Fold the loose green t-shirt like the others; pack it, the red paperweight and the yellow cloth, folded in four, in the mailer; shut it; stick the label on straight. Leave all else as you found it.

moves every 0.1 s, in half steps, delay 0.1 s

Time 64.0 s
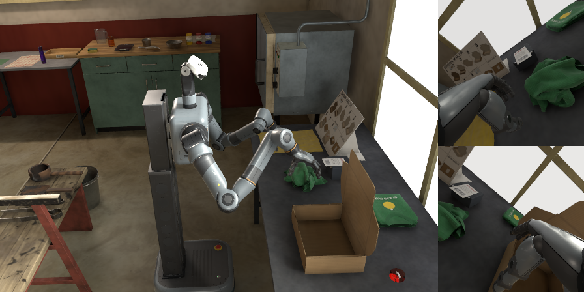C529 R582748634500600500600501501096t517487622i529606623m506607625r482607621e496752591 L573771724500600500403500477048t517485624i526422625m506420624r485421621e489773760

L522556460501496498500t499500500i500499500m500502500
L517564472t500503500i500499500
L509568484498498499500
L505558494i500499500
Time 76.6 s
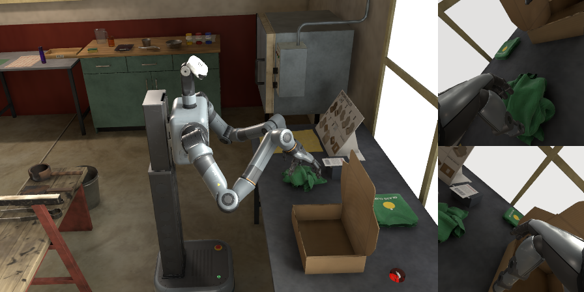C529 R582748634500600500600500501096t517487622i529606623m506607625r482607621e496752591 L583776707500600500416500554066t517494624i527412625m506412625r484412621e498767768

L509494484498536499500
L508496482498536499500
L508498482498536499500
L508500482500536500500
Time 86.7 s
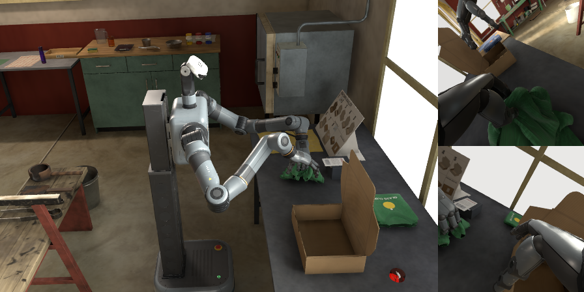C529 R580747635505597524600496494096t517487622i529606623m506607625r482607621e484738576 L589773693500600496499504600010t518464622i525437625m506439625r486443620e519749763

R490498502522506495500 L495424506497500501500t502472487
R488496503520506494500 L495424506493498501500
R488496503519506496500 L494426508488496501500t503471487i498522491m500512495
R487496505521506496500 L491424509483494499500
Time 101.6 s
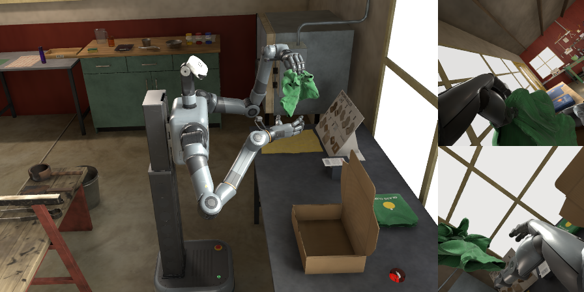C529 R571699672537492592593500463088t517494624i528599625m506599625r483599621e478750581 L580656703520564426483576562009t518463622i525437625m506439626r486443620e532724765

R518494554e558514537
R517496551501500498500e554512537
R514496541e541508531
R510498531
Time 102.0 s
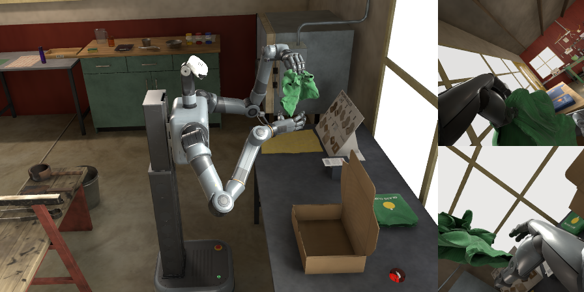C529 R574698684537491593593499463088t517494624i528599625m506599625r483599621e490753588 L580656703520564426483576562009t518463622i525437625m506439626r486443620e532724765

R504498515
R500500504
hold
hold
hold
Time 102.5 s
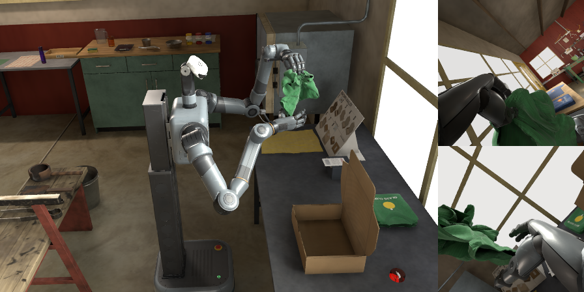C529 R576698688537491593593499463088t517494624i528599625m506599625r483599621e494754592 L580656703520564426483576562009t518463622i525437625m506439626r486443620e532724765

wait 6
Rt500503500i500497500m500496500r500496500
Rt500505500i500496500m500495500r500495500
Ri500496500m500495500r500495500
Rt500504500i500496500m500495500r500495500
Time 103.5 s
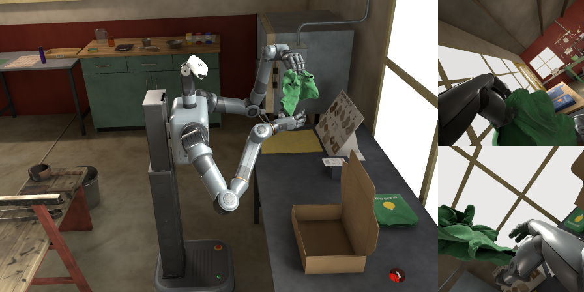C529 R576698688537491593593499463080t517499624i528595625m506595625r483595621e494754592 L580656703520564426483576562009t518463622i525437625m506439626r486443620e532724765

Rt500504500i500496500m500495500r500495500
Rt500504500i500496500m500495500r500495500
Rt500504500i500496500m500495500r500495500
Rt500504500i500496500m500495500r500495500
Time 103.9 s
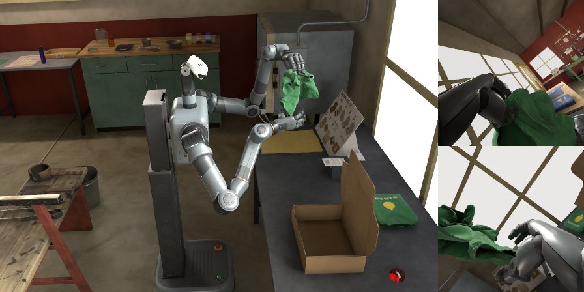C529 R576698688537491593593499463071t517503624i528591625m506589625r484589621e494754592 L580656703520564426483576562009t518463622i525437625m506439626r486443620e532724765

Ri500496500m500495500r500495500
Rt500503500i500496500m500495500r500495500
Rt500503500i500496500m500495500r500495500
Rt500504500i500496500m500495500r500495500
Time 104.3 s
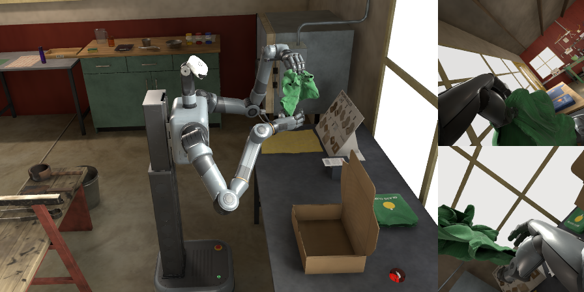C529 R576698688537491593593499463061t517507624i527586625m506583625r484583621e494754592 L580656703520564426483576562009t518463622i525437625m506439626r486443620e532724765

Ri500496500m500495500r500495500
Rt500504500i500495500m500495500r500495500
Rt500504500i500495500m500495500r500495500
Rt499504500i500495500m500495500r500495500
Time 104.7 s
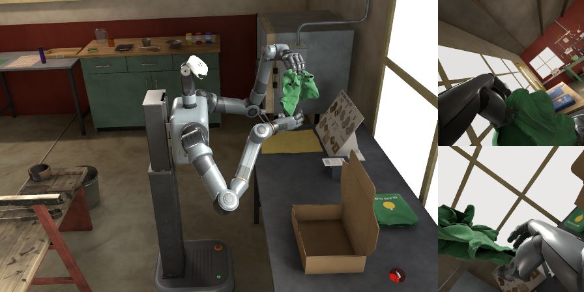C529 R576698688537491593593499463051t517511624i527580625m506577625r485577621e494754592 L580656703520564426483576562009t518463622i525437625m506439626r486443620e532724765

Rt499504500i500495500m500495500r500495500
Rt500504500i499495500m500495500r500495500
Rt500505500i499494500m500495500r500495500
Rt500505500i499494500m500495500r500495500
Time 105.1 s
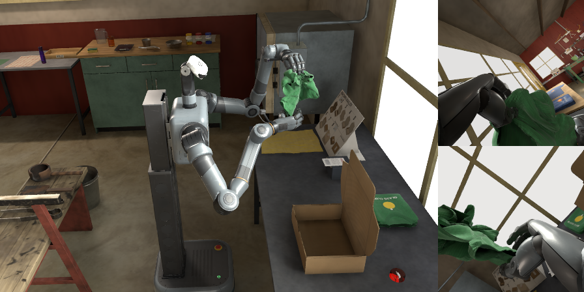C529 R576698688537491593593499463039t517516624i526573625m506570625r485570621e494754592 L580656703520564426483576562009t518463622i525437625m506439626r486443620e532724765

Rt500505500i499494500m500495500r500495500
Rt500506500i499494500m500495500r500495500
Rt500506500i499494500m500495500r500495500
Rt500506500i499494500m500495500r500495500
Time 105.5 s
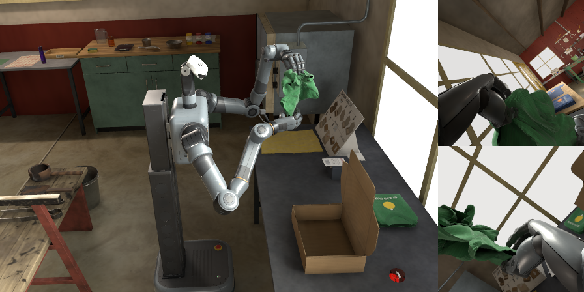C529 R576698688537491593593499463025t517523624i525565625m506563625r486564621e494754592 L580656703520564426483576562009t518463622i525437625m506439626r486443620e532724765

Rt500506500i499494500m500495500r500495500
Rt500506500i499494500m500495500r500495500
Rt500506500i499493500m500495500r500495500
Rt500506500i499493500m500495500r500495500
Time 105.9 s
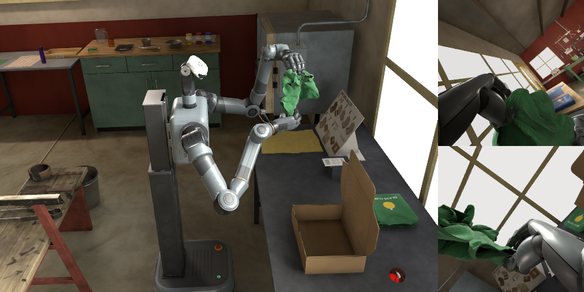C529 R576698688537491593593499463011t517530624i524558625m506557625r487557621e494754592 L580656703520564426483576562009t518463622i525437625m506439626r486443620e532724765

Rt500506500i499493500m500495500r500495500
Rt500506500i499493499m500494500r500494500
Rt500506500i499494499m500494500r501494500
Rt500507500m500495500r500495500
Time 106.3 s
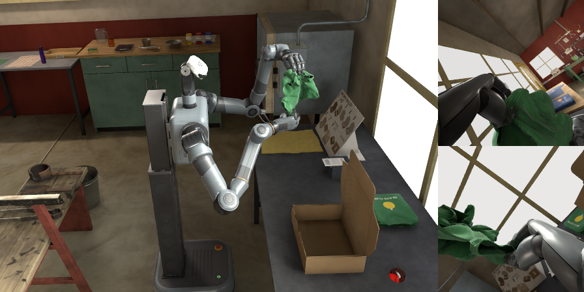C529 R576698688537491593593499463000t517535624i524551625m506552625r487552621e494754592 L580656703520564426483576562009t518463622i525437625m506439626r486443620e532724765

Rt500508499
Rt501514495i499493497m500495497
Rt503526490i499484494m500490495
Rt505537482i498478490m500487493
Rt506538482m500487493
